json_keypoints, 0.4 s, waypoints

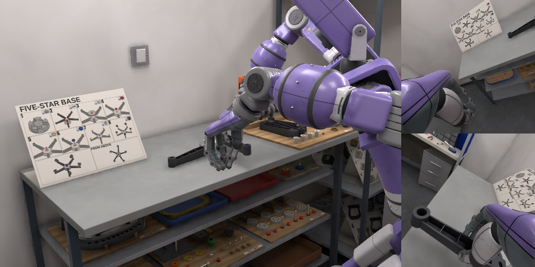R 505 -265 83, -4 4 -100, 73 68 0, 24, tips 15 28 124, 23 67 125, 6 68 125, -10 43 56. L 380 338 222, 0 0 -100, -97 24 0, 0, tips 14 -41 123, 21 -51 125, 4 -50 125, -13 -51 122. Base. Camera 151 1255 582, 29 -91 -29, -96 -29 -4
{"right": {"points": [509.2, -269.4, 203.3, 488.6, -279.9, 83.4, 521.1, -249.6, 83.4], "thumb": [15.2, 27.8, 123.9], "index": [23.1, 67.0, 125.1], "middle": [6.0, 67.5, 124.8], "ring": [-10.0, 43.0, 55.8]}, "left": {"points": [380.3, 338.0, 342.0, 370.4, 340.6, 222.0, 389.8, 335.9, 222.0], "thumb": [13.9, -41.3, 123.2], "index": [21.1, -50.5, 125.5], "middle": [4.2, -49.7, 125.0], "ring": [-13.0, -51.1, 121.7]}, "base": [0.0, 0.0, 0.000]}

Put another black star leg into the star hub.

{"right": {"points": [510.0, -267.4, 197.0, 495.2, -272.3, 77.1, 516.8, -252.2, 77.2], "thumb": [16.1, 55.8, 112.9], "index": [21.6, 52.5, 120.8], "middle": [5.3, 52.3, 118.9], "ring": [-10.0, 43.0, 55.7]}, "left": {"points": [380.1, 337.8, 342.2, 370.3, 340.3, 222.2, 389.7, 335.6, 222.2], "thumb": [14.9, -43.5, 122.5], "index": [21.3, -47.6, 124.7], "middle": [4.3, -48.6, 124.4], "ring": [-13.0, -51.0, 121.7]}}
